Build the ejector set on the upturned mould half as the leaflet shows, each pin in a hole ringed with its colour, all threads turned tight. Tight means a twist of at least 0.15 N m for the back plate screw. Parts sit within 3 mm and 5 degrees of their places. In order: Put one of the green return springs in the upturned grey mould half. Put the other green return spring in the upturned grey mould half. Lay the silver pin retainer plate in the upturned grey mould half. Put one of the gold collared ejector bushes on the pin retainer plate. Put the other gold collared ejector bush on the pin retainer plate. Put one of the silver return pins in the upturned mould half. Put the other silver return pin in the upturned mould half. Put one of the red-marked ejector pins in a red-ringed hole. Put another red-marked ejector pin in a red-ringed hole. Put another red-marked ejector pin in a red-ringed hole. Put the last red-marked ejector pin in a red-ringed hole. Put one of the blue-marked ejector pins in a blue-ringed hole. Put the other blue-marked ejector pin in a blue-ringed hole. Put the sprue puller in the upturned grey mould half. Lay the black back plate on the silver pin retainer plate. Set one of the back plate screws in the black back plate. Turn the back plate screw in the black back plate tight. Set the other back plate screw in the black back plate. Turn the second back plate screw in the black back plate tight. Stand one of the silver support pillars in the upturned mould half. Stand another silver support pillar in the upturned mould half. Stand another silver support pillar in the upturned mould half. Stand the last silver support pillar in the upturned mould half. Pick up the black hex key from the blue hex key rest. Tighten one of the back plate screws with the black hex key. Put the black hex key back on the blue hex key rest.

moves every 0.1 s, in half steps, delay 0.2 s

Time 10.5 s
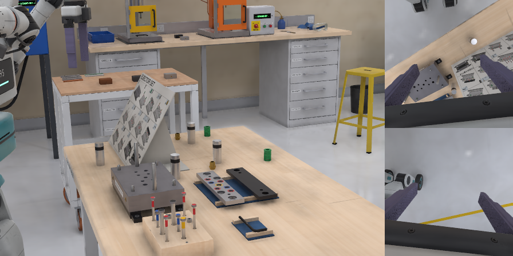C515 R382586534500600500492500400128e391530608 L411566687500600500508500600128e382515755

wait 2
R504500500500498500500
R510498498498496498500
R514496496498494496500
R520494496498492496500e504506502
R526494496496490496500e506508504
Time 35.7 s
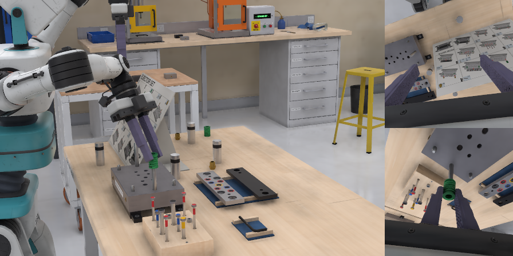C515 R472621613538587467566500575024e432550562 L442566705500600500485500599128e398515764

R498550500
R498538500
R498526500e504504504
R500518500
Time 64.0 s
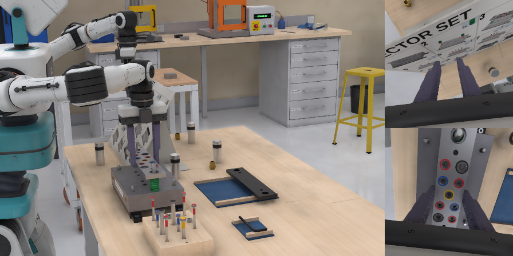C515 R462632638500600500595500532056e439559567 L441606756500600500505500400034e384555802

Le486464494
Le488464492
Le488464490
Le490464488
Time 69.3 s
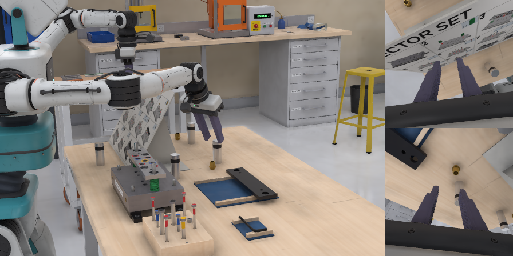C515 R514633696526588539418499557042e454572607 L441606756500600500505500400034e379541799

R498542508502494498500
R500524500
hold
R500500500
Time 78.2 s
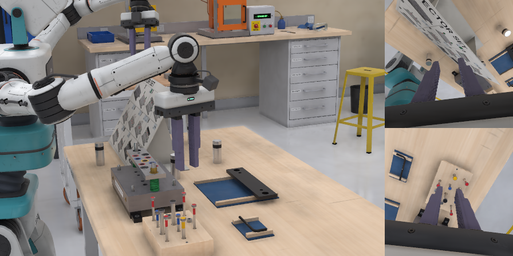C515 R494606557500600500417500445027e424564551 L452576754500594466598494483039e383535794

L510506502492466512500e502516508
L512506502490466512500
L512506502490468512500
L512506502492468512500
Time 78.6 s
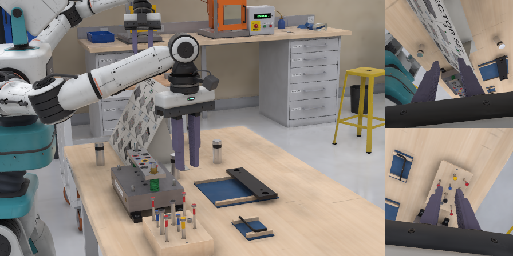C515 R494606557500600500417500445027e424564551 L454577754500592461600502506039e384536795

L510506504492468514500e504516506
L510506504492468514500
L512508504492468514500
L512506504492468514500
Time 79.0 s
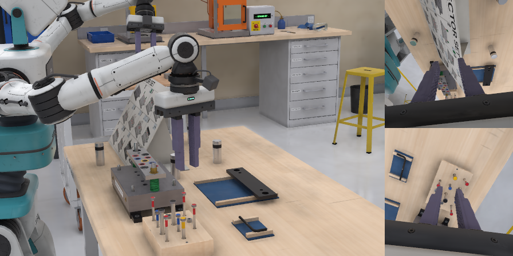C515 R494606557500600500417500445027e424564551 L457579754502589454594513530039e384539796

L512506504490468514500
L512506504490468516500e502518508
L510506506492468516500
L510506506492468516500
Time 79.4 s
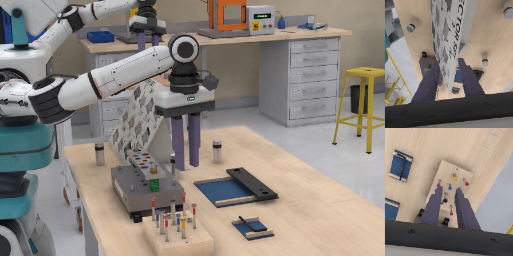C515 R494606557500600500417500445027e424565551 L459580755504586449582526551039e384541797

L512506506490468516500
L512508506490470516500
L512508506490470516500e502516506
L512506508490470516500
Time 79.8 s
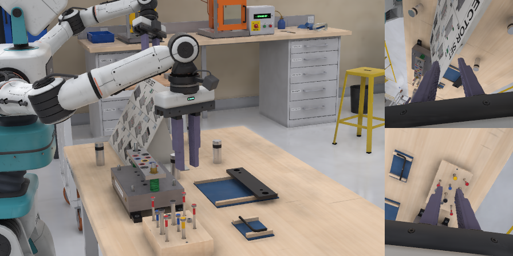C515 R494606557500600500417500445027e424564550 L462581756507583445563540567039e385544798

L512506508490470518500
L512506506492470518500
L512506508492470518500
L510506510490470518500e500516506
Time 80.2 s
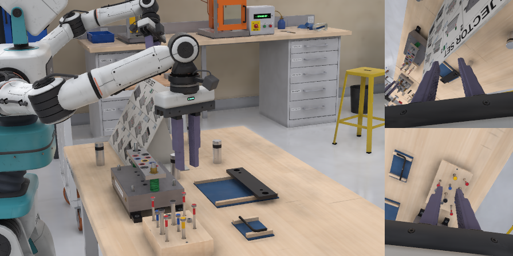C515 R494606557500600500417500445027e424564550 L465583758509579440536554576039e385547799

L510508510490470518500
L510508510490470518500
L512506510490470518500
L512508510490470518500
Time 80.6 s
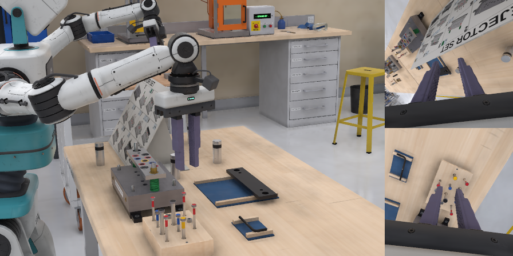C515 R494606557500600500417500445027e424564550 L467585760512577437513561578039e386549800

L510508510488472518500e500514504
L510508510488472518500e500514504
L512508512490472520500e500510502
L512506512490472520500e498506502
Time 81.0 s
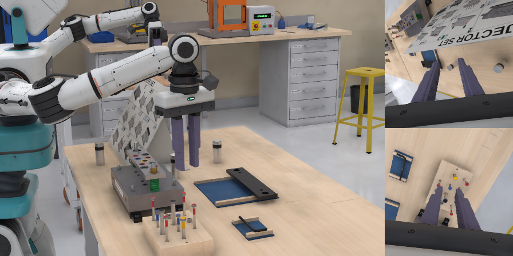C515 R494606557500600500417500445027e424564550 L470586762516574434486568572039e385551801

L510508512488472518500e498514506
L510508514488472518500e496518506
L510510514488472520500
L510508512488472520500
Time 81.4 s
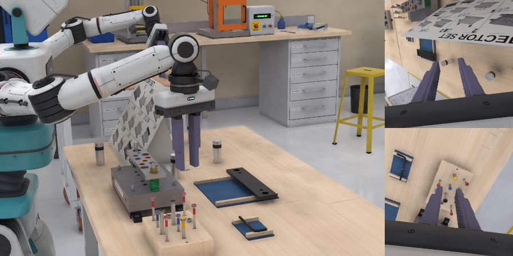C515 R494606557500600500417500445027e424564550 L472588765520571432461569561039e385553802

L510508514488472520500
L510508514488472520500
L510510514488472520500
L510510516488472520500
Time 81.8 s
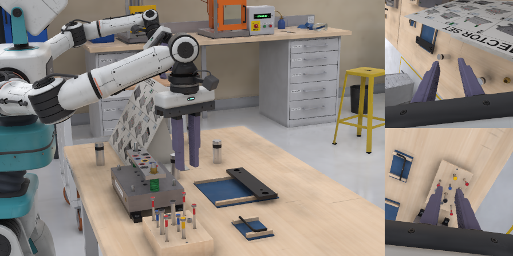C515 R494606557500600500417500445027e424564550 L475590768525567430436566541039e385556802

L508508516486472520500
L508508516486474520500
L508510516486474520500
L510510516486474520500e500520504
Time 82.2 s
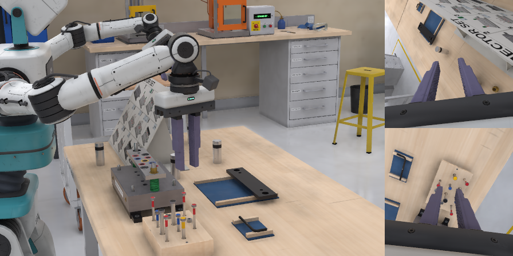C515 R494606557500600500417500445027e424564550 L477592771529565430422558522039e384557803

L510510518486474520500e500522504
L508510518486472520500
L506508516488474520500
L504506510492486512500
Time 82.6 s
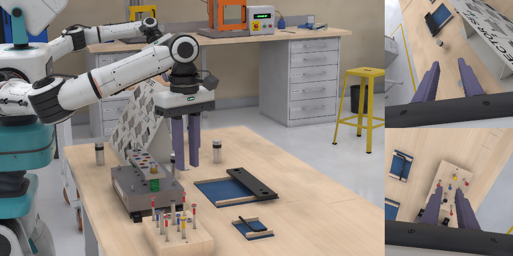C515 R494606557500600500417500445027e424564550 L479594775533562429411546499039e384560803

hold
hold
hold
L502504508494488508500
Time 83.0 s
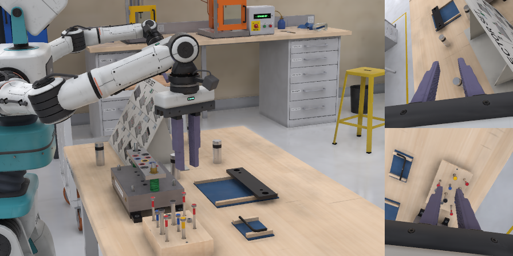C515 R494606557500600500417500445027e424564550 L480595777536561429408537485039e384561804

L506508516488476518500
L506512520484474520500
L506512520484474520500e500514504
L508516520484474520500e500522504
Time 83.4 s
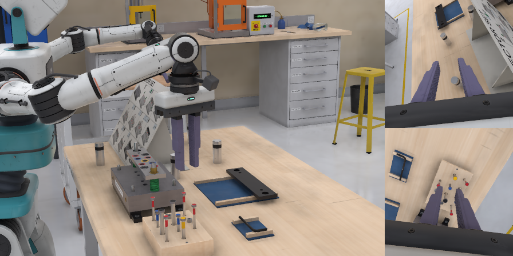C515 R494606557500600500417500445027e424564550 L480596779538560430408530475039e383561804

L508524520484474520500
L506550520486476518500
L504574518488480516500
L502590510492486512500e498542504
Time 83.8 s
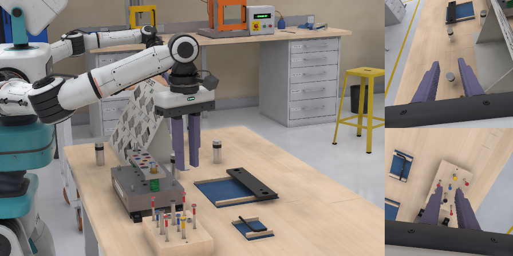C515 R494606557500600500417500445027e424564550 L482600783542558430411511455039e383565805

Re500500500 L502594504496492506500e500548502
L500590502e502546498
L500582502e504542496
L500580500e508542494
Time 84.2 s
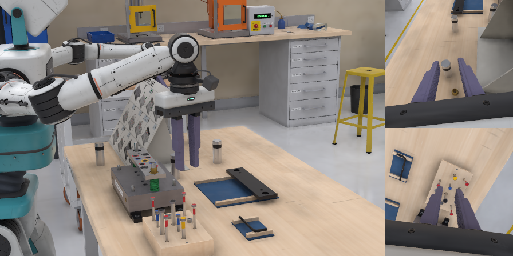C515 R494606557500600500417500445027e424564551 L482619786545557431417499445039e382573805

L502576500e512540492
L500564500e508534492
L500546500e508524494
L500524500e502516496
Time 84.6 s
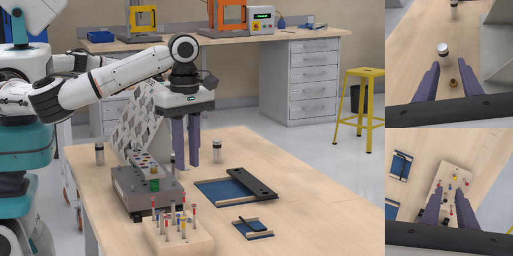C515 R494606557500600500417500445027e424564550 L483637786545557431417499445039e384583804

L500508500e498506498
Le500498500
hold
hold
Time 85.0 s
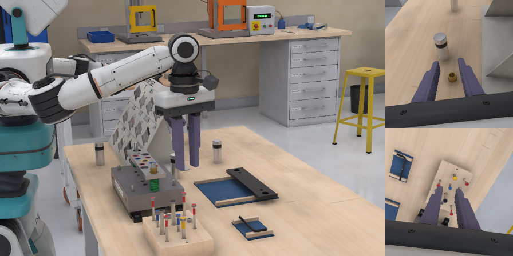C515 R494606557500600500417500445027e424564550 L483643786545557432417499445039e385587803

L498516496
L498534494
L500538494500500498500e502524494
L500534498
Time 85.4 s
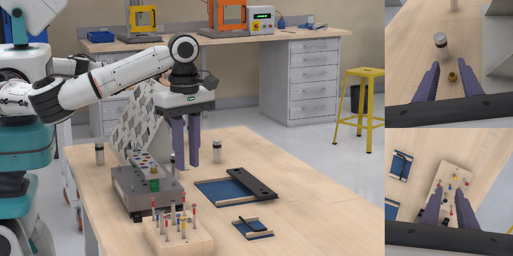C515 R494606557500600500417500445027e424564551 L482645786545557432417500445039e385587803

L498520502
hold
L500500500
L500500498500500500461
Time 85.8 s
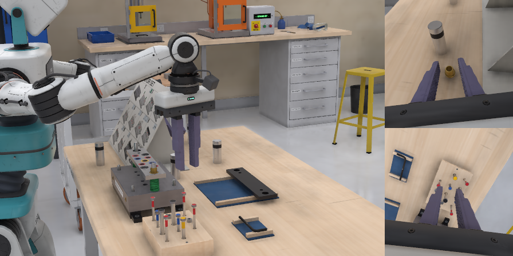C515 R494606557500600500417500445027e424564551 L482651785546557432417500445039e386591802

hold
hold
hold
hold
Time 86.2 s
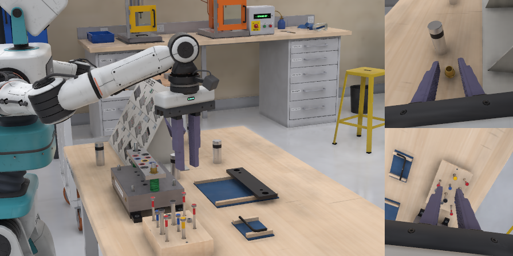C515 R494606557500600500417500445027e424564551 L482651785546557432417500445039e386591802

hold
L500496500
L500476500
L502448498502502498500
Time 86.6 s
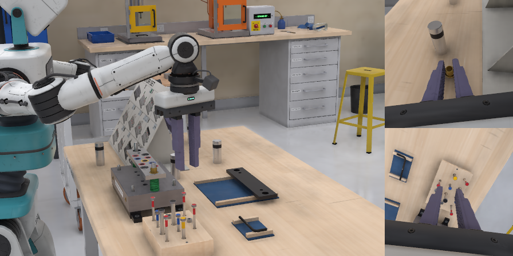C515 R494606557500600500417500445027e424564551 L482651785546557432417500445017e386591802

L504426492506508494500
L508414484508514486500
L514432478512518480500
L515458472514522478500
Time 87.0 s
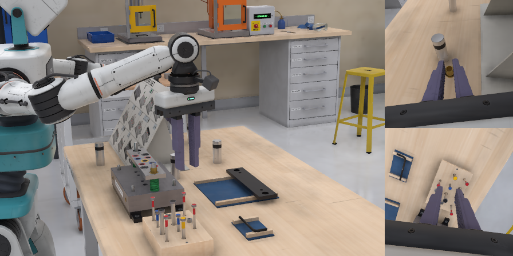C515 R494606557500600500417500445027e424564551 L483639784545557432415505448017e383585804

L515472468514524476500
L515476470514522474500
L513478470514522474500
L513478470514522476500
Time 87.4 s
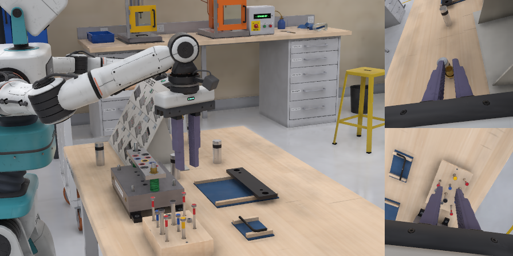C515 R494606557500600500417500445027e424564551 L486629777544557430410525465017e385584803

L513478470514522476500
L513478472516522474500
L511476472516522474500e512492498
L511476470514522476500e512492496
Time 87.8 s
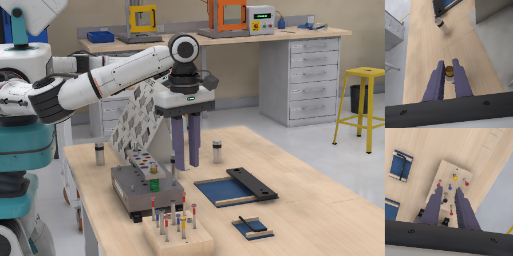C515 R494606557500600500417500445027e424564551 L489625772543557429412543481017e387584803

L511476470514522476500e512492496
L509476470514524474500
L509478472514522474500
L509476472514522474500
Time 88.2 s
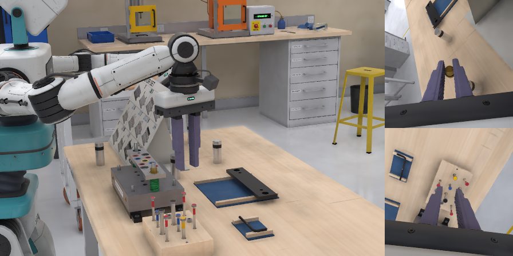C515 R494606557500600500417500445027e424564550 L492620765541557429421561502017e389582802

L507476470516522474500
L507476470516522474500
L507476472514522474500
L505476472514522476500
